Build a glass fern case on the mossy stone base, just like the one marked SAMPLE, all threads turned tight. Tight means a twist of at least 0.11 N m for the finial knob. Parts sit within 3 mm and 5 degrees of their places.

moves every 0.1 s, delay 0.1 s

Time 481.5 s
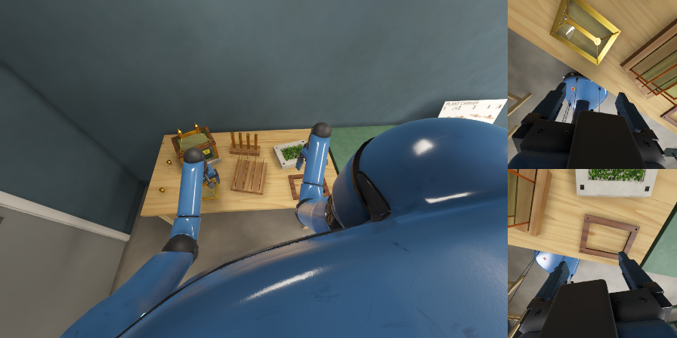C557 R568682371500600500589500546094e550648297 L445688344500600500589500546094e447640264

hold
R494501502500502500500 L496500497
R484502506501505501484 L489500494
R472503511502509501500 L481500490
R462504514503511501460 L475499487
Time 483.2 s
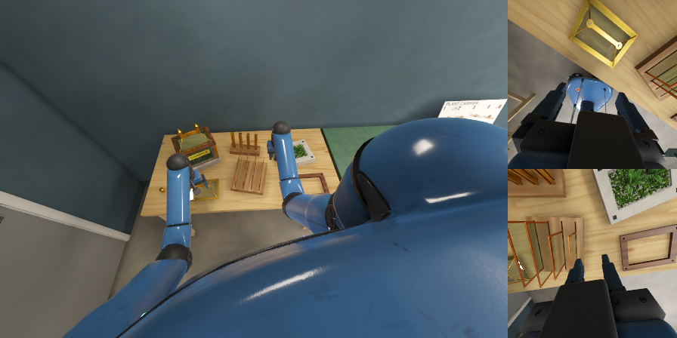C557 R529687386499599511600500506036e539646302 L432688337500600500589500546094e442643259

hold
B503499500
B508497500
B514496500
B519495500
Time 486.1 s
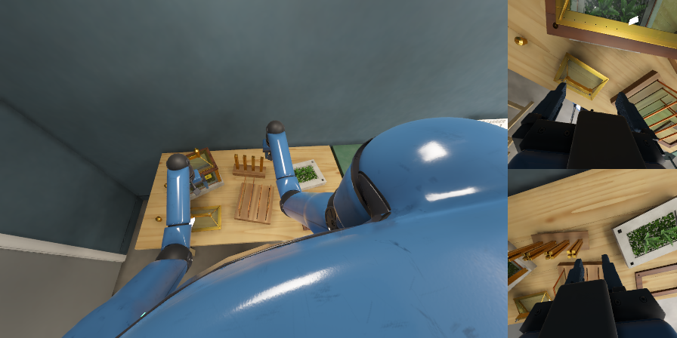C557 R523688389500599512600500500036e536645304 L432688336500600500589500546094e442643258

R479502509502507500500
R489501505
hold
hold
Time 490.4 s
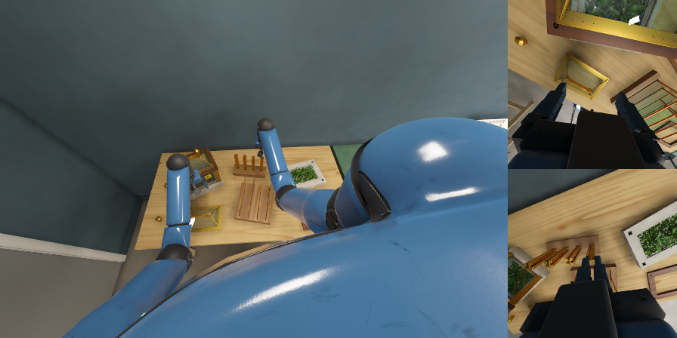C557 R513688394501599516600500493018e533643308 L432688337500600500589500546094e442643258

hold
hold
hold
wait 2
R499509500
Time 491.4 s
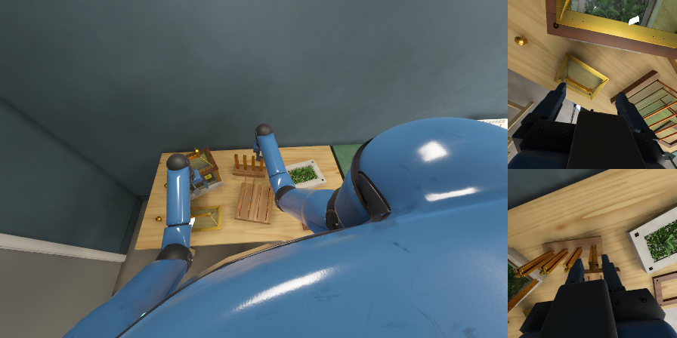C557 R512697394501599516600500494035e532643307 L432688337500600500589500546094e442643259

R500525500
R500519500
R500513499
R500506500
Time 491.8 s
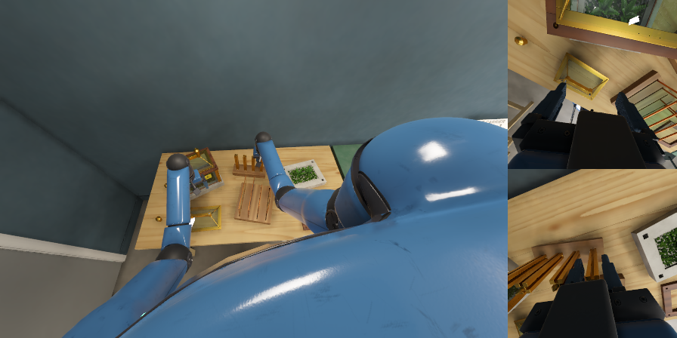C557 R512709394501599516600500494035e532643308 L432688337500600500589500546094e442643258

hold
hold
R500500499500500500465
hold
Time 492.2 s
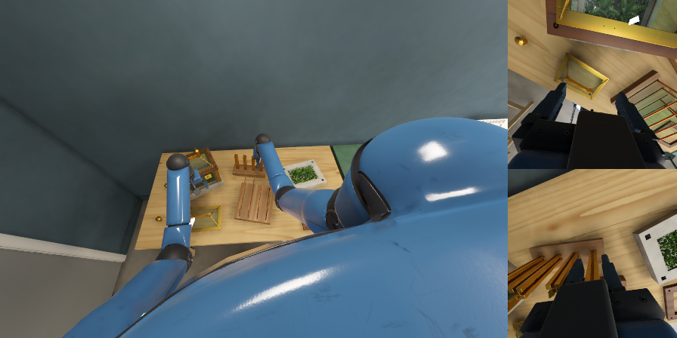C557 R512710394501599516600500494035e532643308 L432688337500600500589500546094e442643259

hold
hold
hold
hold
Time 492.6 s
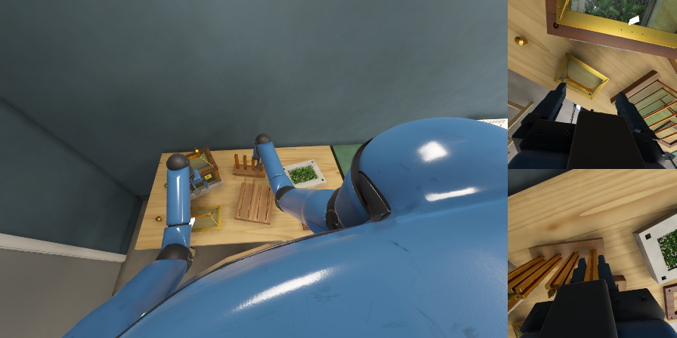C557 R512710394501599516600500494022e532643308 L432688337500600500589500546094e442643259

hold
hold
R500487500
R500473501
R500463500
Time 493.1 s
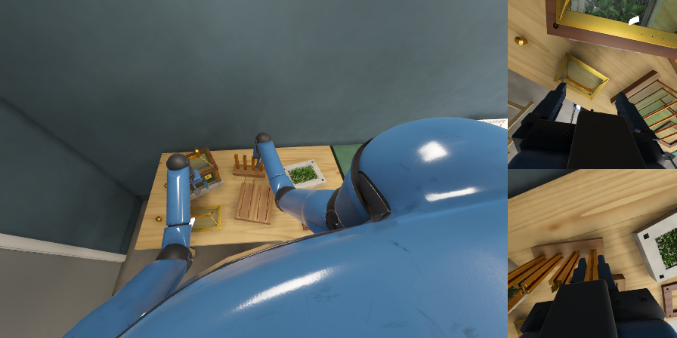C557 R512707394501599516600500494022e532643307 L432688337500600500589500546094e442643258

R501458500
R503456499
R506457499499499499500
R515466497499498499500
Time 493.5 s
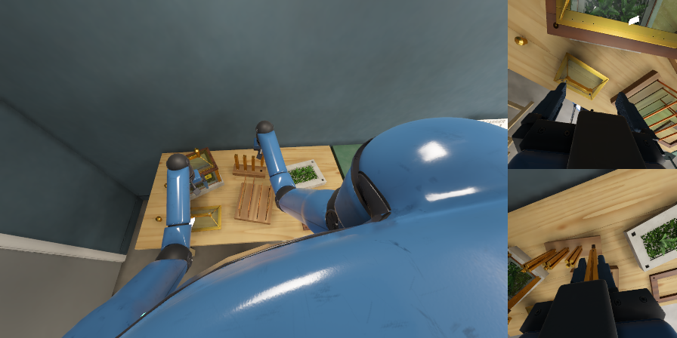C557 R513688394501599516600500494022e532643308 L432688337500600500589500546094e442643259

R526476495500497500500
R538486493500496500500
R547493492500495500500
R551495491500495500500
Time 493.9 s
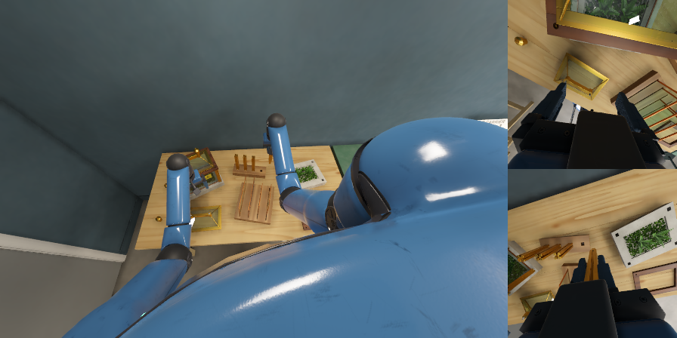C557 R524679392500599516600500499022e537644307 L432688337500600500589500546094e442643258

R551495490500495500500
R551495490500495500500
R551496490500495499500
R550496490499495499500
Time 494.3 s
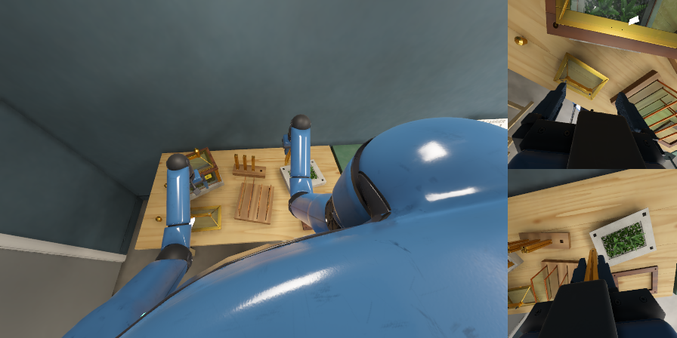C557 R549677387498599516600500508022e544646303 L432688337500600500589500546094e442643259

R550495490499495500500
R551495491500495500500
R551495490500495499500
R551496490500495499500
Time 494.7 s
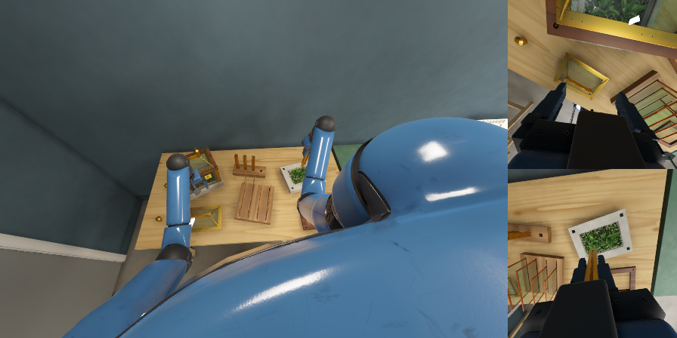C557 R572675383497599515599500516022e552646302 L432688337500600500589500546094e442643258

R551496490500495500500
R550496490500495500500
R547497491500495499500
R539504493500496499500
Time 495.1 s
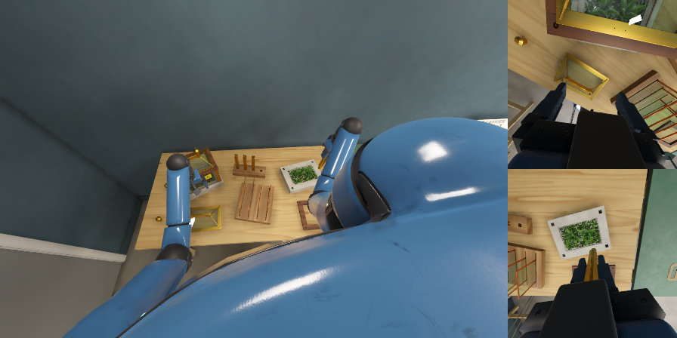C557 R594674379496599515597500524022e561644303 L432688337500600500589500546094e442643258

R529514495500497499500
R516527496500498500500
R507535498
R502534499
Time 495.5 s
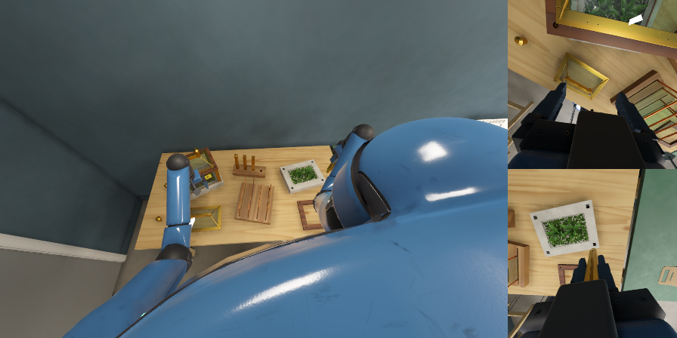C557 R605683377495599515596501528022e566643303 L432688337500600500589500546094e442643259

R500527499
R499515500
R500505500
hold
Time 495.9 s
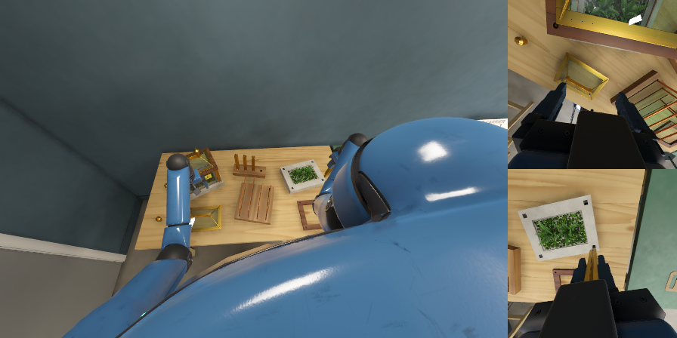C557 R606693376495599515596500528022e565644301 L432688337500600500589500546094e442643258

hold
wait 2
R499510499
R500521499
R500522499
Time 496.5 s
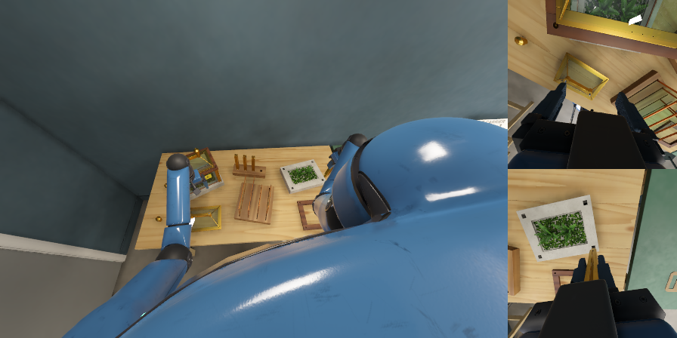C557 R606695376496599515596500528022e565644301 L432688337500600500589500546094e442643259

R500518499
R500515499
R500513499
R500514500
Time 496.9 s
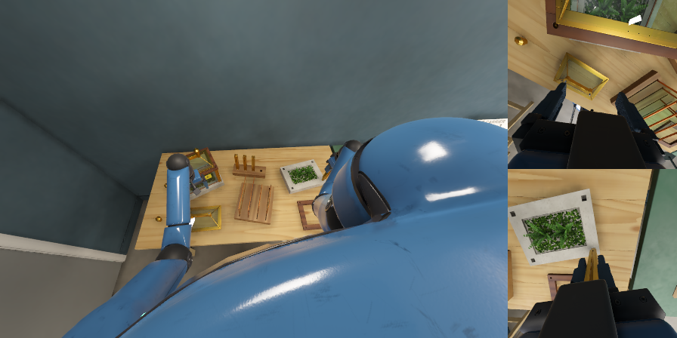C557 R606704376495599515596500528022e565644301 L432688337500600500589500546094e442643258

R499514500
R500508500
hold
R500500499
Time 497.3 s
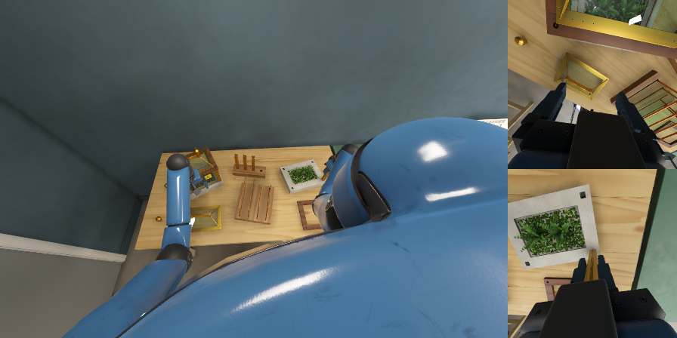C557 R606709376496599515596500528022e565644301 L432688337500600500589500546094e442643259

hold
hold
R500500499500500500500
R500500499500500500513
hold
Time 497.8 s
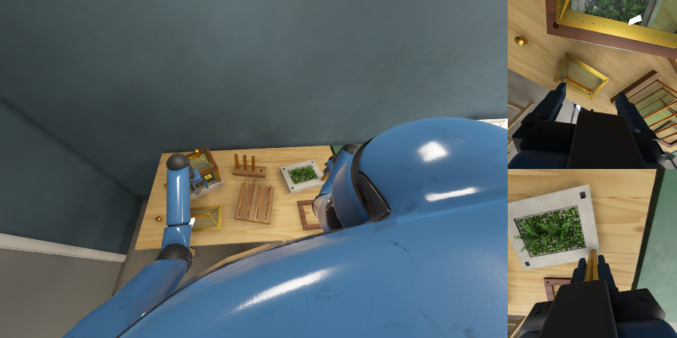C557 R606709376496599515596500528022e565644301 L432688337500600500589500546094e442643258

R500500500
hold
hold
hold
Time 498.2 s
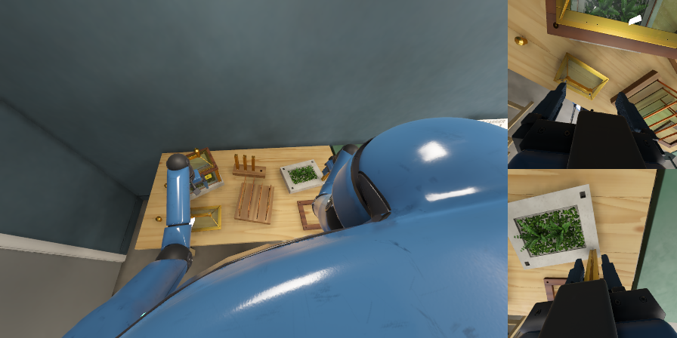C557 R606709376496599515596500528035e565644301 L432688337500600500589500546094e442643259

hold
hold
R500486500
R500471500
R499460500
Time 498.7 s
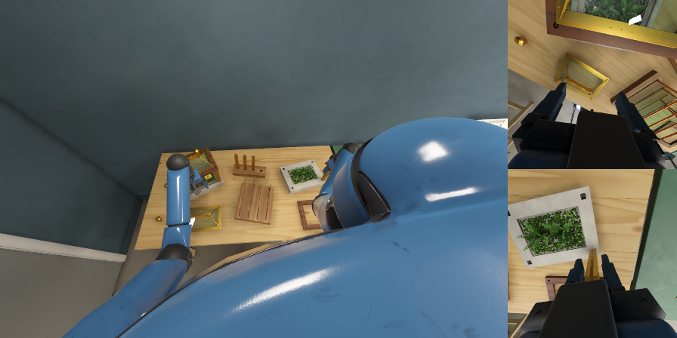C557 R606705376496599515596500528035e565644300 L432688337500600500589500546094e442643258

R496456500
R488462502500501500500
R479474504500503500500
R466487506500504500500
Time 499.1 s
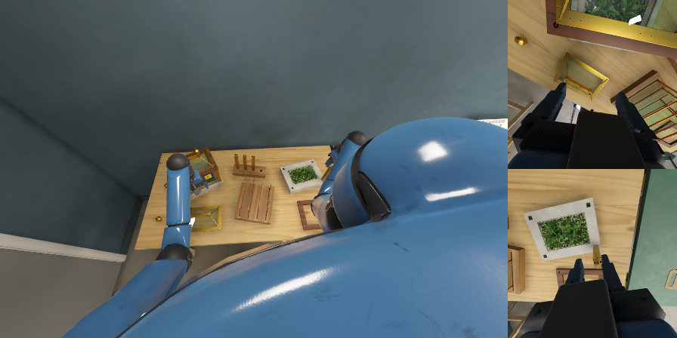C557 R603689377496599516596500527035e564644301 L432688337500600500589500546094e442643259

R455496508500505500500
R449500509500505500500
R447502509500505501500
R447502509500506501500
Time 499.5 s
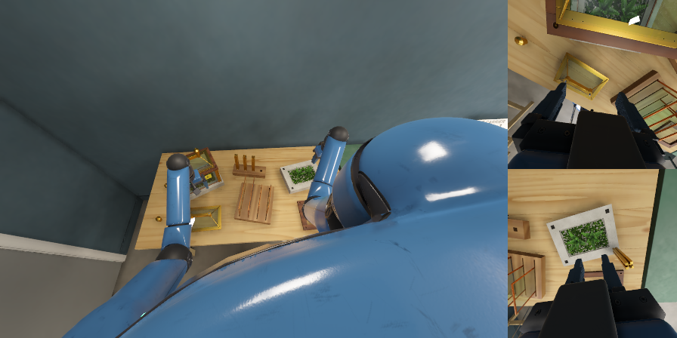C557 R582686381498599516598499519035e556647299 L432688337500600500589500546094e442643258

R447502509500506500500
R447502510500505500500
R447502510500505501500
R447502510500506501500
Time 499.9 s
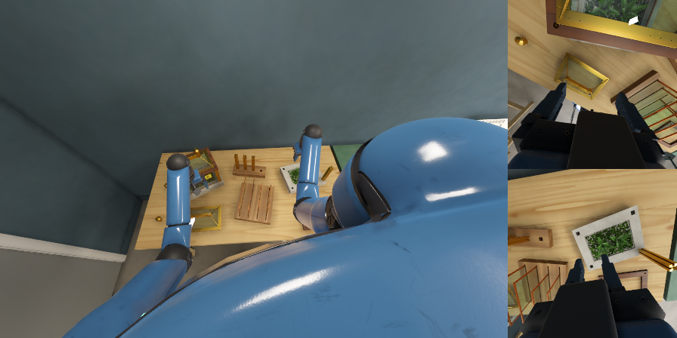C557 R561687384499599516599499511035e548648298 L432688337500600500589500546094e442643259

R447502509500506500500
R447502509500505500500
R447502510500505501500
R447502510500506501500
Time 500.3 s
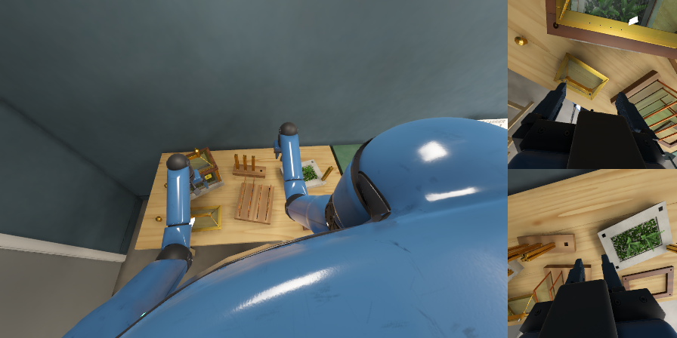C557 R534688389501599516600499501035e541647301 L432688337500600500589500546094e442643259

R447502509500506500500
R448502509500505500500
R450501509501505501500
R458501508501504501500
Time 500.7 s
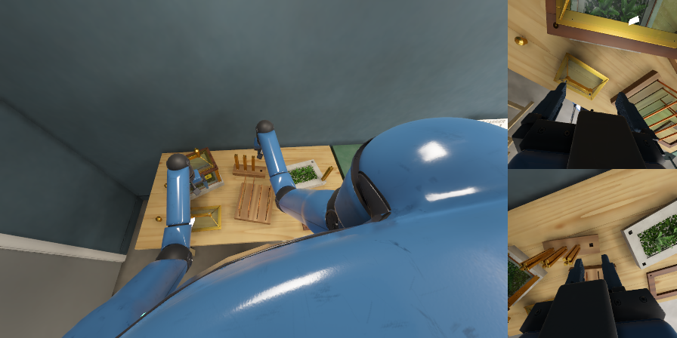C557 R514689393502599515600499493035e533643307 L432688337500600500589500546094e442643259

R469501505500503501500
R484500502
hold
R501499500500500500500
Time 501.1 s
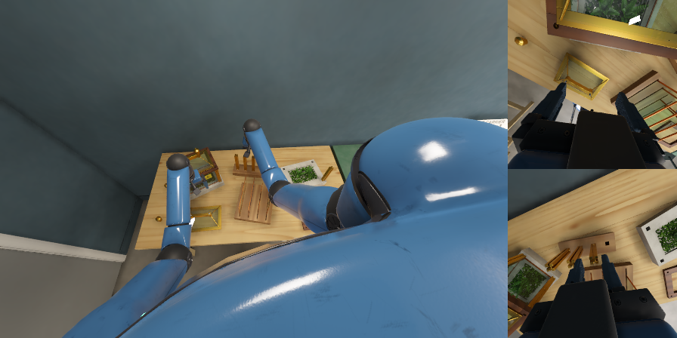C557 R500690395502599516599500488035e527640311 L432688337500600500589500546094e442643258

hold
R500501500
R500509500
R501518500
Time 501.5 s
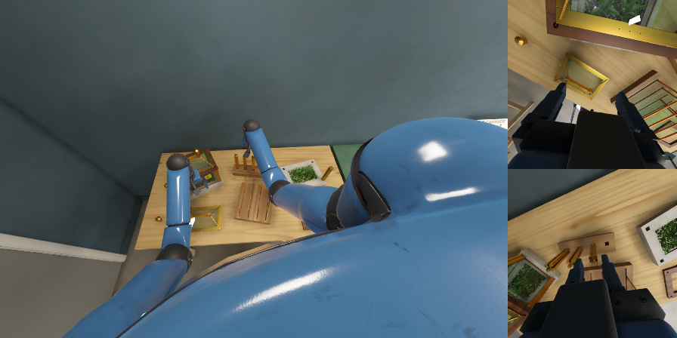C557 R500690395502599516599500488035e526640312 L432688337500600500589500546094e442643259

R501526500
R501530500
R500528499
R500524499
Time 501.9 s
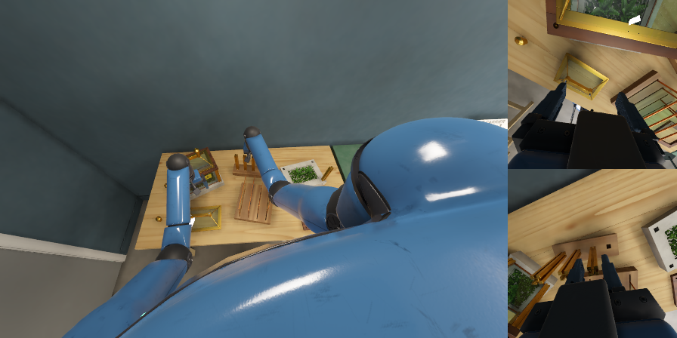C557 R500702395502599515599499488035e527640311 L432688337500600500589500546094e442643259

R500519500
R500513500
R500507500
hold
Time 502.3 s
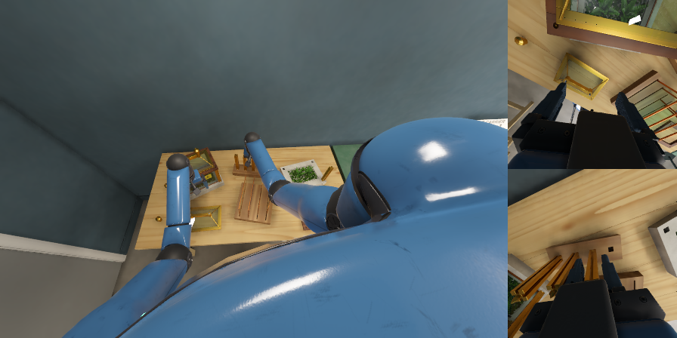C557 R500710395502599515599500488035e526640312 L432688337500600500589500546094e442643258

hold
R500499500500501500465
hold
hold
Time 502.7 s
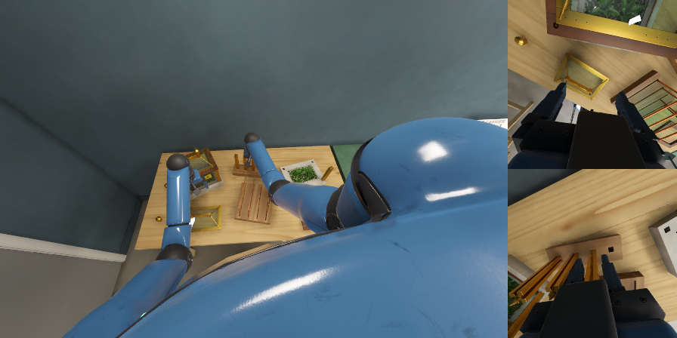C557 R500710395502599515599500488035e526640312 L432688337500600500589500546094e442643259

hold
hold
hold
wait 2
R500486499
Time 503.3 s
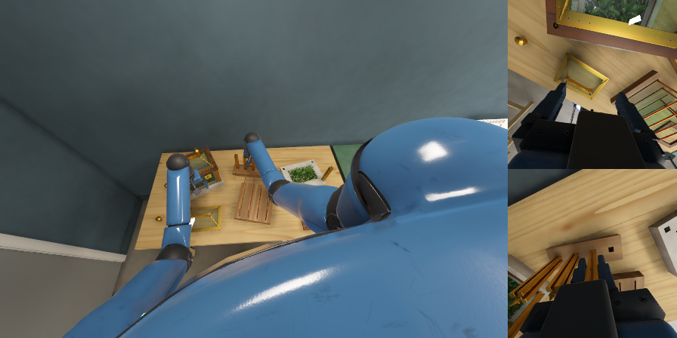C557 R500710395502599515599500487022e526640312 L432688337500600500589500546094e442643259

R500472500
R500466500
R503466499500499500500
R513474499500497500500
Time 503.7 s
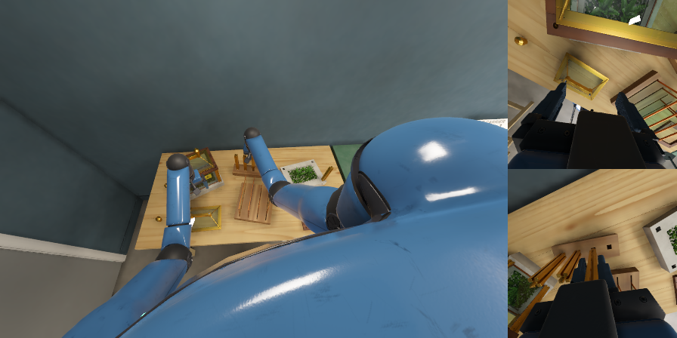C557 R500700395502599516599500487022e527640311 L432688337500600500589500546094e442643258

R525484500500494500500
R539491501500491500500
R549494501500488500500
R554496500500487500500
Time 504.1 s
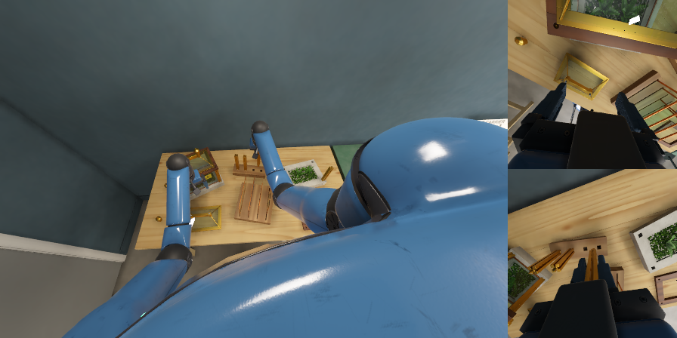C557 R511692396501599516600500497022e532642309 L432688337500600500589500546094e442643259

R554497500500487500500
R553499500500488500500
R550500500500488499500
R541503500500490499500
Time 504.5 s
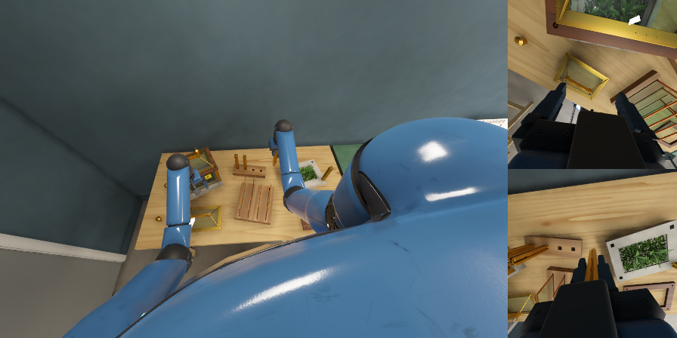C557 R531691396497599516599501514022e540644307 L432688337500600500589500546094e442643258

R529505500500493500500
R515504500
R504502500500499499500
R500500500
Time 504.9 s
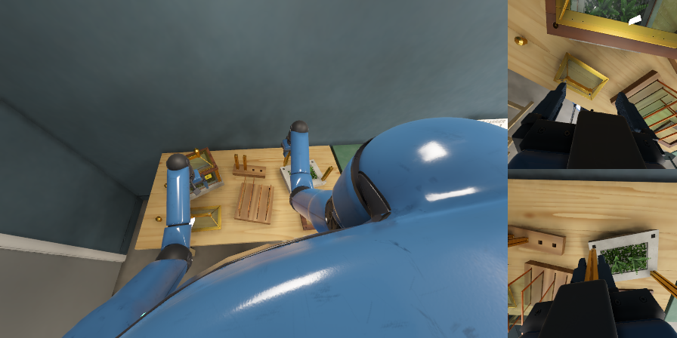C557 R548693396495599515596500527022e545644307 L432688337500600500589500546094e442643258

hold
hold
hold
R500510500
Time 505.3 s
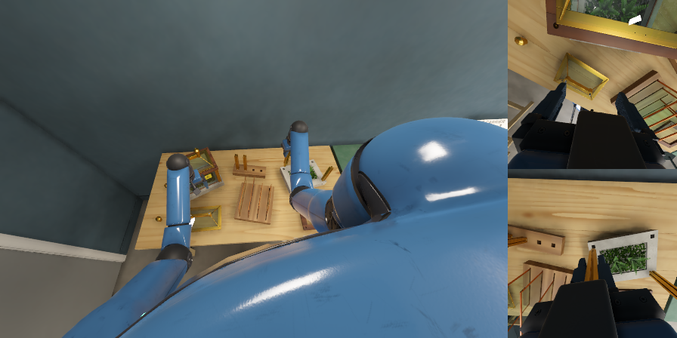C557 R548693396496599515596500528022e546644308 L432688337500600500589500546094e442643259

R500520501
R500521501
R500517501500501500500
R500515500
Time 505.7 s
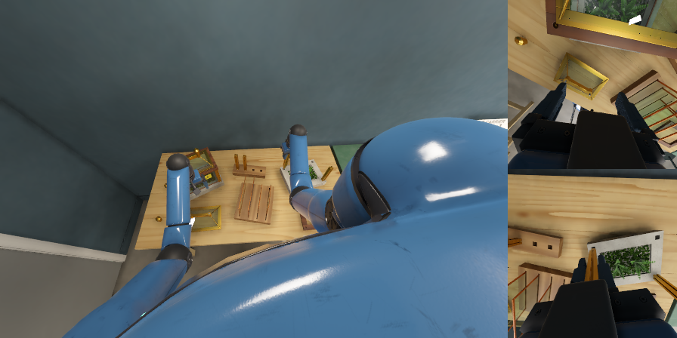C557 R548699396496599515596500527022e545644308 L432688337500600500589500546094e442643259

R500513499
R500513499
R500513499
R500508500
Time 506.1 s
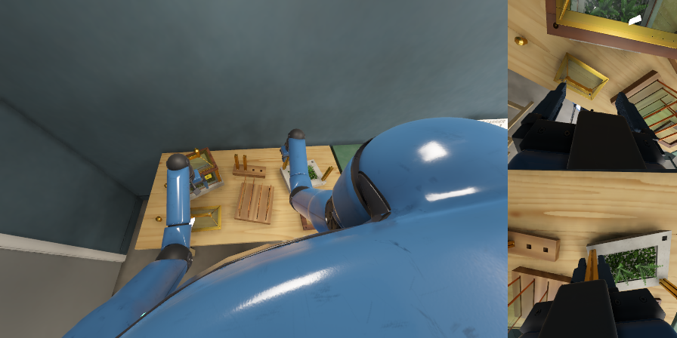C557 R548706396496599515596500527022e545644308 L432688337500600500589500546094e442643258

R500502500
hold
hold
R500500500500500500513
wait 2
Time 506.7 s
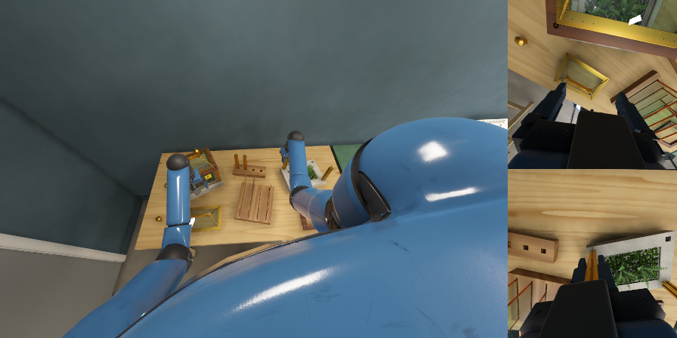C557 R548709396496599515596500527022e545644308 L432688337500600500589500546094e442643259

hold
hold
hold
hold
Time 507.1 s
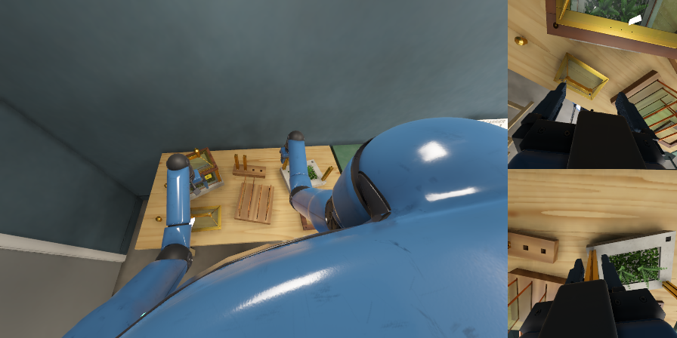C557 R548709396496599515596500527035e545644308 L432688337500600500589500546094e442643258

hold
R500488499
R500474499
R500463500
R499457500
